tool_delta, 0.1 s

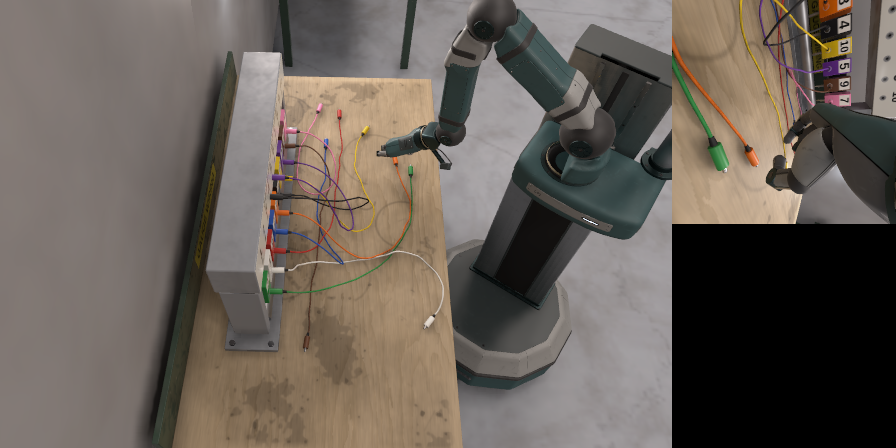R 168 1285 1075, -8 83 56, -99 1 -17, 13, tips 17 27 106, 17 67 108, 6 44 74. Base. Camera 1340, 0 84 54, 100 0 0

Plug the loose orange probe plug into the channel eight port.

R498493508501500504499t500500500i500500500m500500499 B500500500
